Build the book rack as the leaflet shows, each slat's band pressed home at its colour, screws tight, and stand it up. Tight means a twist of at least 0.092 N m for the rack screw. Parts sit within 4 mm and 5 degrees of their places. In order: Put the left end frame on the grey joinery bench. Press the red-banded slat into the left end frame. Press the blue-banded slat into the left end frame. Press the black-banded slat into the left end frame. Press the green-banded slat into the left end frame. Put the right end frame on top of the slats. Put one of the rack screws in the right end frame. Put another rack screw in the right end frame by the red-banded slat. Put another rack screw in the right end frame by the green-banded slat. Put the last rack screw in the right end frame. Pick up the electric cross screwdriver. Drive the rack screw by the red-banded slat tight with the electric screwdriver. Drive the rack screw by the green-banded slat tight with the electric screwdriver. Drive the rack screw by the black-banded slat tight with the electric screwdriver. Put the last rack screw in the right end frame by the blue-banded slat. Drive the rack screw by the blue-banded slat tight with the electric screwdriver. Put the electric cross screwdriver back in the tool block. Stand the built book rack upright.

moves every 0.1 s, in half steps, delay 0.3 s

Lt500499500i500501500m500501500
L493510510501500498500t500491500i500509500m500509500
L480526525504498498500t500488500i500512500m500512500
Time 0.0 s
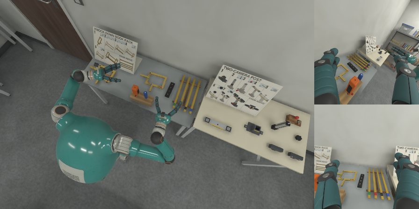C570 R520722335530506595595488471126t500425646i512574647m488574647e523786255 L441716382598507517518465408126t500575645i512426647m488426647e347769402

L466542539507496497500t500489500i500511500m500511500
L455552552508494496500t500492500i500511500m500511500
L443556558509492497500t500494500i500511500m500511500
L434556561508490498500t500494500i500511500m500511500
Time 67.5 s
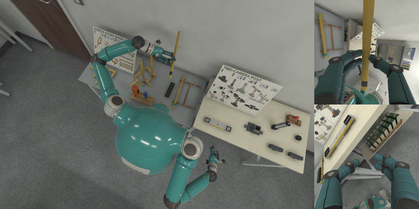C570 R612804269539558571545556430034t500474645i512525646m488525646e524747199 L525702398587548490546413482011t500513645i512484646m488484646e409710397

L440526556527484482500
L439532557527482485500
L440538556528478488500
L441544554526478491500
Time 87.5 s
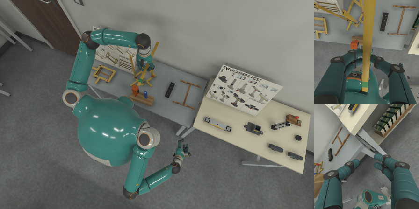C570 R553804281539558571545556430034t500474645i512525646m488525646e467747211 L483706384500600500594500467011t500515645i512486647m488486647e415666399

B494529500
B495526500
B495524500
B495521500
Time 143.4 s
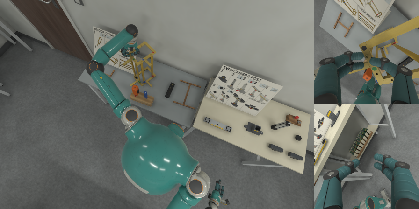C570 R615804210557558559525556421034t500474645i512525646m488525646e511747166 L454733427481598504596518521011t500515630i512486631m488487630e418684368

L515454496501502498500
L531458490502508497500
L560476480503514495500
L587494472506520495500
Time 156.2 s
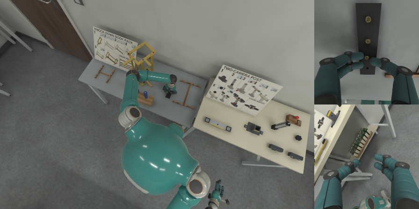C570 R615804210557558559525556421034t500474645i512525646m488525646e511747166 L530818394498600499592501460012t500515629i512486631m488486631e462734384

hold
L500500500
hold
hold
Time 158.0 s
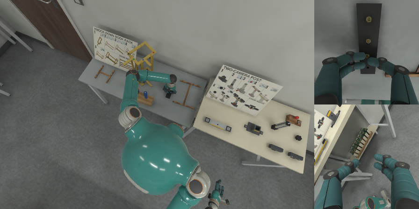C570 R615804210557558559525556421034t500474645i512525646m488525646e511747166 L530818394498600499592501460002t500510629i512490630m488491631e461734384

hold
Lt500499499i500504499m500500499
Lm500501500
hold
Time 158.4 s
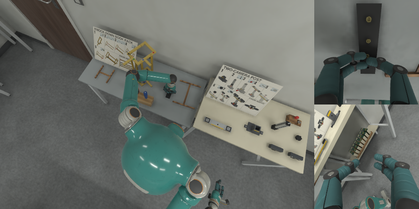C570 R615804210557558559525556421034t500474645i512525646m488525646e511747166 L530818394498600499592501460000t500508630i512491631m488495630e461734384

hold
hold
L502500501
L503500502
L505500503
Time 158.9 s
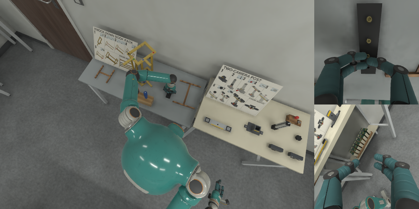C570 R615804210557558559525556421034t500474645i512525646m488525646e511747166 L530818394498600499592501460000t500509630i512492631m488495630e461734384

hold
hold
hold
Lt500499499i500501499
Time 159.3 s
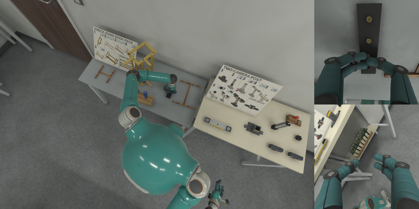C570 R615804210557558559525556421034t500474645i512525646m488525646e511747166 L530818394498600499592501460000t500509630i512492631m488495630e462734384

Lt500500499i500501500
Lt500502500i500498500m500498500
Lt500503500i500497500m500497500
Lt500504500i500495500m500495500
Lt500505500i500495500m500493500
hold
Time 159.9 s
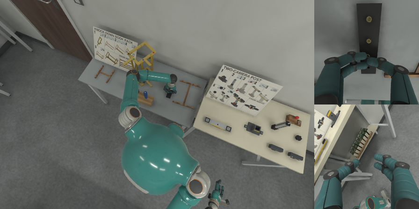C570 R615804210557558559525556421034t500474645i512525646m488525646e511747166 L530818394498600499591501460000t500510630i512492631m488495630e462734384

Lm500496501
hold
hold
Lm500499500
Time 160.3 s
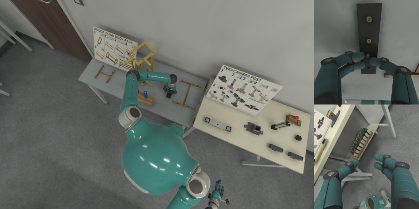C570 R615804210557558559525556421034t500474645i512525646m488525646e511747166 L530818394498600499591501460010t500515630i512487631m488488630e462734384

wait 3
L501488498
L501480498
L500484500
hold
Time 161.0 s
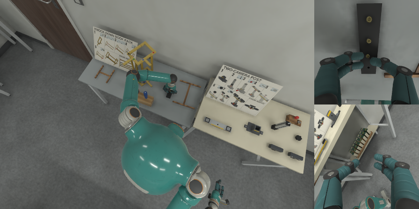C570 R615804210557558559525556421034t500474645i512525646m488525646e511747166 L530817394498600499591501460012t500516630i512486631m488486630e462734384

hold
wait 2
L500502500
L503506502
L503508502
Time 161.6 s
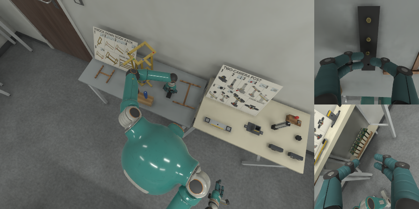C570 R615804210557558559525556421034t500474645i512525646m488525646e511747166 L531815394498600499592501460012t500516630i512486631m488486630e462732385

L503508502
L502508501
L500506500
L499506502
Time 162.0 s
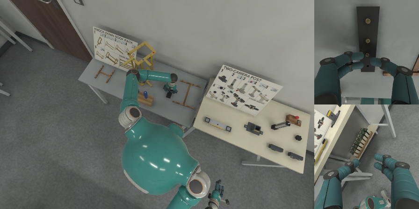C570 R615804210557558559525556421034t500474645i512525646m488525646e511747166 L531816394498600499592501460012t500516630i512486631m488486630e462733385

L499506502
L500504500
L500504500
L500506500
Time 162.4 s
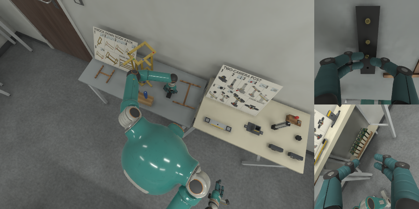C570 R615804210557558559525556421034t500474645i512525646m488525646e511747166 L531817395498600499591501460012t500516630i512486631m488486630e463734384

L500506500
L500506500
hold
L500500500
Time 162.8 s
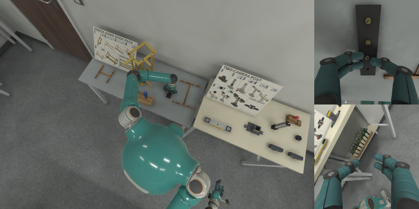C570 R615804210557558559525556421034t500474645i512525646m488525646e511747166 L531819395498600499592501460012t500516630i512486631m488486630e463734384

hold
Lt500499500
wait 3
L498496499
L498492499t500501500
hold
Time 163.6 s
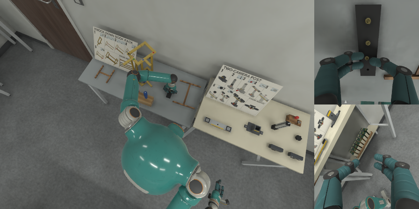C570 R615804210557558559525556421034t500474645i512525646m488525646e511747166 L531819395498600499591501460011t500515630i512486631m488486630e463735384

L500498500
hold
hold
Lt500495500i500505500m500505500
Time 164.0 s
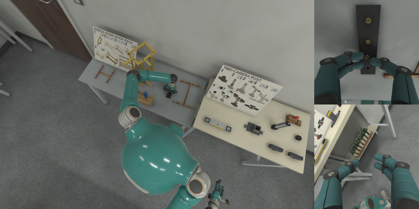C570 R615804210557558559525556421034t500474645i512525646m488525646e511747166 L531818394498600499592501460012t500515630i512486631m488486630e463734384

hold
Lt500495500i500505500m500505500
Lt500496500i500505500m500505500
Lt500501500i500501500m500505500
Lt500500499i500501499m500500499
hold
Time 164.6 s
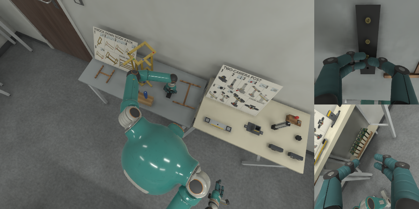C570 R615804210557558559525556421034t500474645i512525646m488525646e511747166 L531818394498600499591501460003t500511630i512491631m488491631e463734384

Lt500498499i500502499m500500499
Lm500501500
hold
hold
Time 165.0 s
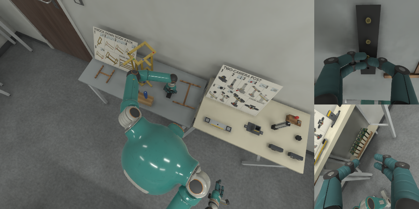C570 R615804210557558559525556421034t500474645i512525646m488525646e511747166 L531818394498600499592501460001t500511629i512492631m488493630e463734384

hold
L501500498
L501500496
L501500496
L501500496
hold
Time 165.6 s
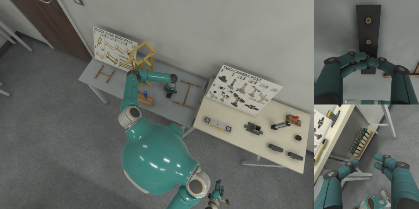C570 R615804210557558559525556421034t500474645i512525646m488525646e511747166 L531818394498600499592501460000t500510629i512492631m488494630e463734384

hold
hold
Lt500499500i500501500
Lt500500499i500501500
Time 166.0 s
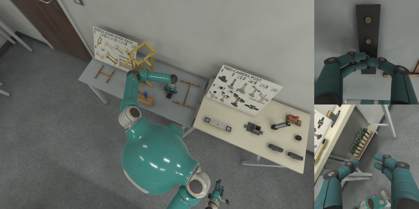C570 R615804210557558559525556421034t500474645i512525646m488525646e511747166 L531818393498600499592501460000t500510629i512492631m488494630e463734384

Lt500502500i500498500m500498500
Lt500503500i500497500m500497500
Lt500504500i500495500m500495500
Li500495500m500494500
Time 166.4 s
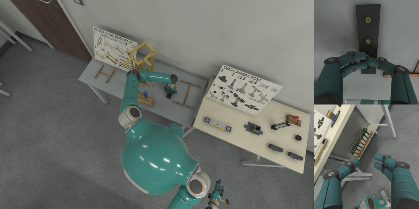C570 R615804210557558559525556421034t500474645i512525646m488525646e511747166 L531818393498600499592501460000t500510629i512492631m488494630e463734384

Lt500502500m500495501
hold
hold
hold
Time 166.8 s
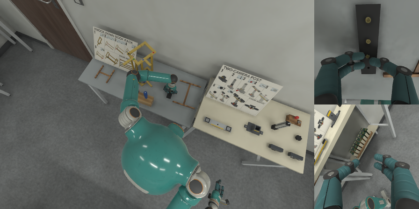C570 R615804210557558559525556421034t500474645i512525646m488525646e511747166 L531818393498600499591501460010t500514629i512487631m488488630e463734384

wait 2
L500488500
L500478500
L500484500
hold
L500500500
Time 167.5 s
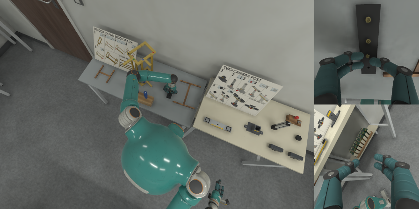C570 R615804210557558559525556421034t500474645i512525646m488525646e511747166 L531817393498600499591501460011t500515629i512486631m488486631e462734384

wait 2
L502502501
L503506502
L503508502
L501508503
L500508500
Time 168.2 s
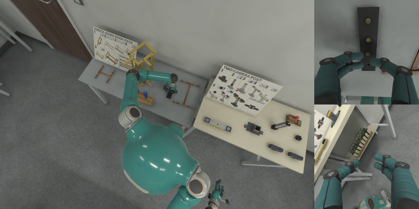C570 R615804210557558559525556421034t500474645i512525646m488525646e511747166 L531815393498600499592501460011t500515629i512486631m488486631e462733385

L500506500
L500506500
L500506500
L500506500
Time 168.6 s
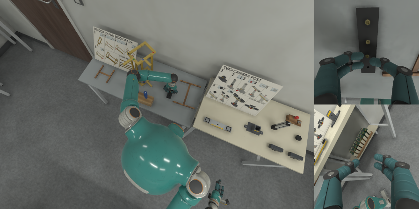C570 R615804210557558559525556421034t500474645i512525646m488525646e511747166 L532816394498600499592501460011t500515629i512486631m488486631e463734384

L500504500
L498506499
L498506499
L500506500
